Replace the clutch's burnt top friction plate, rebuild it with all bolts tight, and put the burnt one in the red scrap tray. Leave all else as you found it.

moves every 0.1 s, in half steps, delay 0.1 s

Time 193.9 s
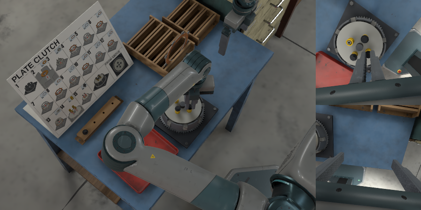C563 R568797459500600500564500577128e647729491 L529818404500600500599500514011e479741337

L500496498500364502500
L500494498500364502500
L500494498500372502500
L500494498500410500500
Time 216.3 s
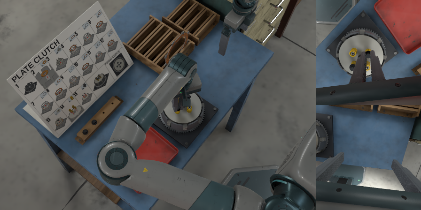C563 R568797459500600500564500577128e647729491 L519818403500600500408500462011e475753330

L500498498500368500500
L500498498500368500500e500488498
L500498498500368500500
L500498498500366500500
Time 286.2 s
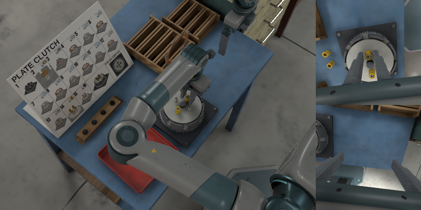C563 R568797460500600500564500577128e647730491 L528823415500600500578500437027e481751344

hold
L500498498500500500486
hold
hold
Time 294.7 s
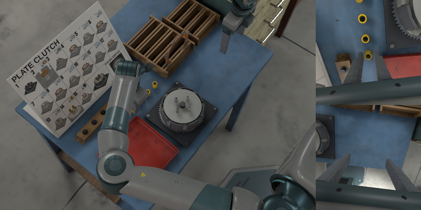C563 R566797457500600500564500576088e643729490 L477839412500600500578500437027e474763327

R398526381500538500460e350474457 L492422433500552500500
R394524374500548500500 L490426402500572500492
R393526372500556502500 L487436379500582500500
R393528374500560502500e350490427 L487446374498582498500
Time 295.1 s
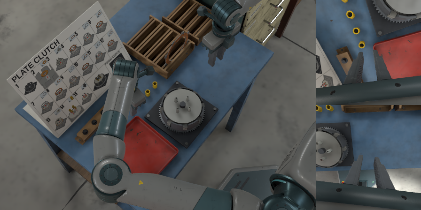C563 R550802439501600500578499563030e620725484 L476827403499600500560501420019e471757318

R394536376500564502500e355494420 L487452376498572498500
R399544383500566502500e363502415 L488456386498558500500
R417556403500556502500e388516428 L491462408498538500500
R440562430500542502500 L496472435498520500500
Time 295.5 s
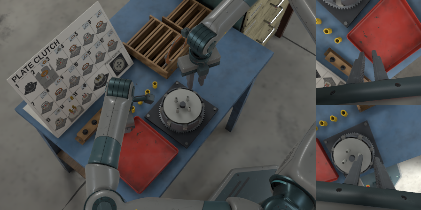C563 R531808418501600500595499530030e595723471 L473818382499600501520501402019e469753297

R468552462500526504500 L500482466
R488534484
R498514498
hold
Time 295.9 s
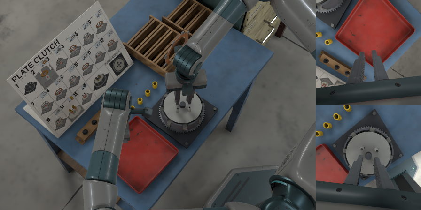C563 R523817408501600501599499511030e584727463 L472815374500600500511501401019e470752289

L502498498
hold
L502498498
hold
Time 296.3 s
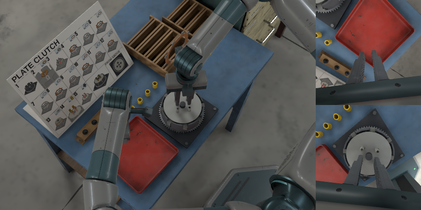C563 R523818408500600500599500511030e584727464 L473814374500600500511500401019e470752289

hold
R504498502 L504498500
R506498503 L506496503
hold
hold
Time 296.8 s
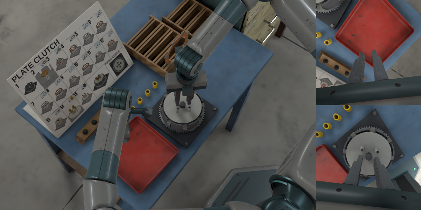C563 R523818408500600500599500511030e584727464 L473814374500600500511500401019e470752289

hold
hold
R502508502
R502520502
R502534502
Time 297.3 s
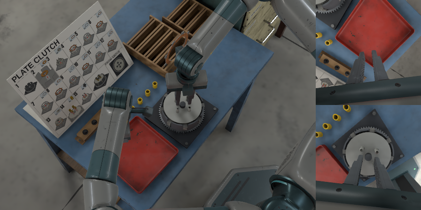C563 R524818409500600500599500511030e584727464 L473814374500600500511500401019e470752289

R502540500
R502532500
hold
hold
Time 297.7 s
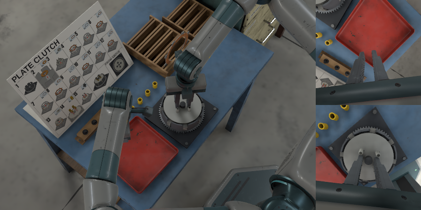C563 R523825409500600500599500511030e583731464 L473814374500600500511500401019e470752289

hold
hold
R502498500500500500470
hold
hold
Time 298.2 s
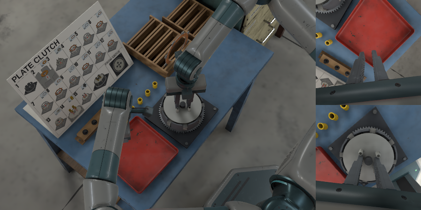C563 R523825409500600500599500511020e583731464 L473814374500600500511500401019e470752289

hold
R504488500
R504468500
R502448500
R502436500
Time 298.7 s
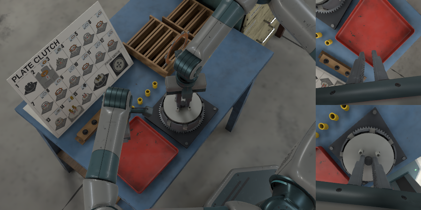C563 R523822409500600500599500511020e583731464 L473814374500600500511500401019e470752289

R513432512 L513500510500500500503
R530430532e544462519 L530504532
R557440561e573468543 L557508563
R580456588e599480563 L583510595
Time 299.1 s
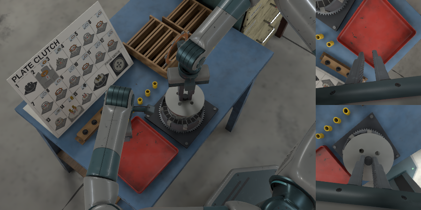C563 R526811412500600501599500511020e587725465 L475815377500600500511500401022e470752291

R598480607e618500575 L601512615e506496632
R605504614e623516578 L607516626e519498641
R603532611e620532571 L599526615
R596558604e611546564 L581544593
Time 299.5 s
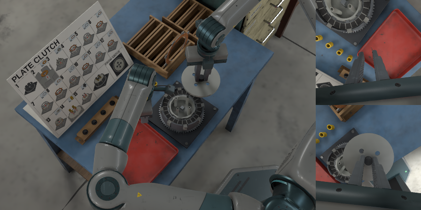C563 R542809430499600500599501511020e606723477 L491817396500600499511499401022e471751311

R584584589e590560553 L555556559
R568608571e567572544 L529558530
R547616548e538574533 L511544509
R529608528e512566520 L502526500
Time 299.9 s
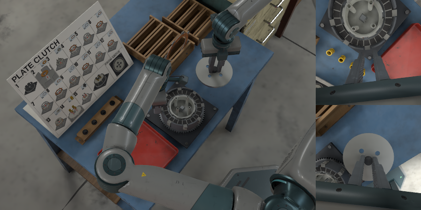C563 R555824445500600500599500511020e624732488 L500827407500600499512499401022e473755326

R513584512
R506558503 L500500496
R502534498
hold
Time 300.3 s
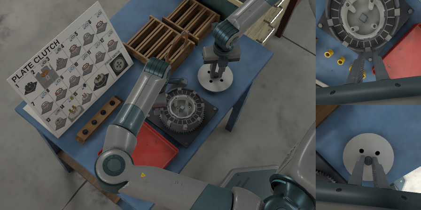C563 R557839448500600500599500511020e625741490 L500829407500600500511500401022e473757326

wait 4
L500498498
R499498496 L499498496
hold
hold
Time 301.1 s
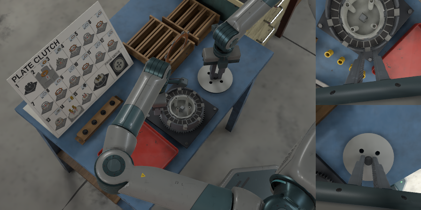C563 R558840448500600500599500511020e625743491 L500829407500600500511500401022e473757326

R500496498
hold
hold
R500498498500500500512
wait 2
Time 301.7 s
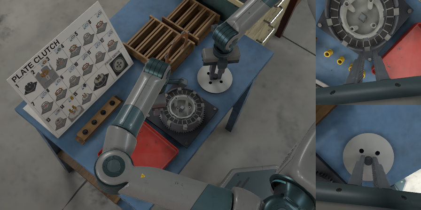C563 R557840447500600500599500511020e624743490 L500829406500600500511500401022e473757326

R502498498
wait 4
L504498499
L506498499
L510498499
L512498499
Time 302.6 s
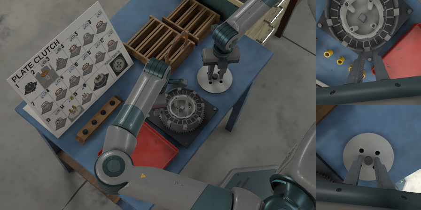C563 R557840447500600500599500511032e624743490 L500829406500600500511500401022e473757326

hold
hold
L500498498
hold
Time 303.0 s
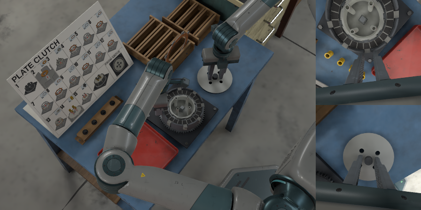C563 R557840447500600500599500511032e624743490 L501829406500600500511500401022e473757326

hold
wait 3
R500472498 L502498500500500500488
R500442500502498500500 L502496500
R497414506508492501500 L502490498
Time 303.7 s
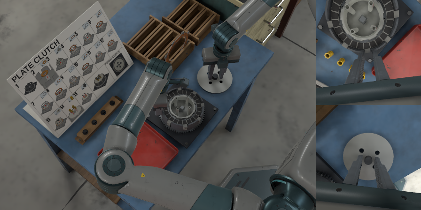C563 R557838447500600500599500511032e624743490 L501829406500600500511500401022e473757326

R494404513516484500500 L502482498
R486412529532468502500e481430475 L502478498
R479426544546454502510 L502476498
R471446553558444503500 L506482499
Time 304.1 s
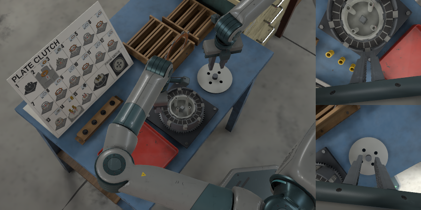C563 R556823451498599512597499523032e625733488 L501827406499600499511500401010e474756327

R467462556562440502500 L510488499
R460476560564438504500 L514496500
R456484561564438504500 L516498502
R452490565564438504500e464492483 L510498499
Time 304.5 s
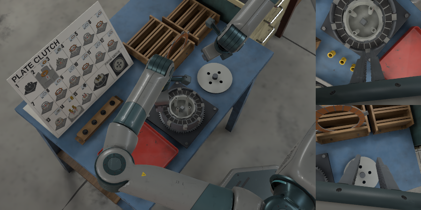C563 R550817461487589543584487553042e619724483 L503825407500600500511500401010e474755327

R446494564562440504500e467500488 L502494498500502500490
R444498562552448502500e478518497 L498482498
R443500555540460503500e492542513 L498468498
R459500539524476501500e500542516 L500454500
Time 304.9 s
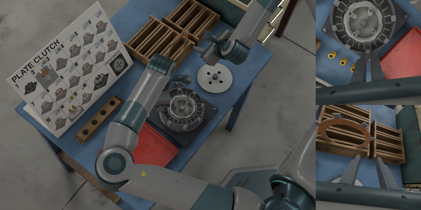C563 R540816472467570563563467570042e613724481 L503824407500600500511500401010e474754327

R475500525 L502446500
L502440498
R498498502502500502500 L499440494
L488444484
